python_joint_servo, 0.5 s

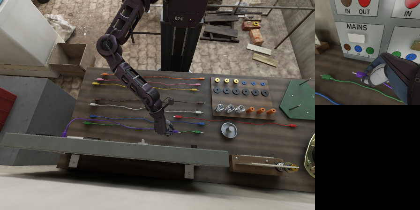R joints 71 34 -93 84 44 -30 93, 612 -24 48, 6 60 -80, 99 -11 0, 2, tips 13 28 105, 13 47 106, 5 37 57, -8 35 51, -18 33 46. Torso joints 687. Base. Camera 750 -63 739, -36 -6 -93, -9 100 -3
arm.servo_j([1.243, 0.588, -1.629, 1.464, 0.763, -0.526, 1.620])
arm.gripper.move(0.002)
arm.move_thumb(0.013, 0.028, 0.105)
arm.move_index(0.013, 0.047, 0.106)
arm.move_middle(0.005, 0.037, 0.057)
arm.move_ring(-0.008, 0.035, 0.051)
arm.move_little(-0.018, 0.033, 0.046)
torso.move(0.687)
base.move(0.000, 0.000, 0.000)

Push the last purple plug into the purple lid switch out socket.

arm.servo_j([1.284, 0.656, -1.589, 1.550, 0.814, -0.606, 1.657])
arm.gripper.move(0.000)
arm.move_thumb(0.014, 0.042, 0.101)
arm.move_index(0.016, 0.033, 0.101)
arm.move_middle(0.005, 0.037, 0.055)
arm.move_ring(-0.009, 0.036, 0.049)
arm.move_little(-0.018, 0.034, 0.045)
base.move(0.000, 0.000, 0.001)
